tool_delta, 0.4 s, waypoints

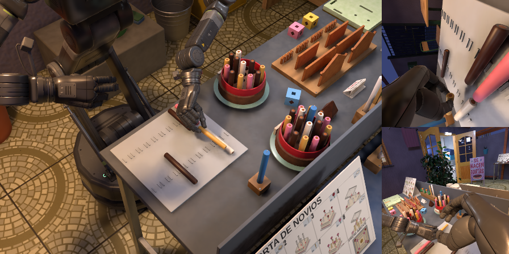R -215 776 747, 47 61 64, 88 -28 -37, 24, tips 15 27 124, 23 66 126, 7 66 125, -10 40 66, -21 39 60. L 28 1074 836, 57 66 -49, 67 -1 75, 2, tips 15 -34 124, 16 -58 125, 6 -44 65, -9 -41 57, -21 -41 52. Base. Camera 1932, 0 79 62, 100 0 0

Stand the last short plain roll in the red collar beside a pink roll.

R500500500500500500500t500500500i500500500m500499500l500500500 L451560444497526467498t501489497i501510497m500499498r499499499l500500499 B500500500
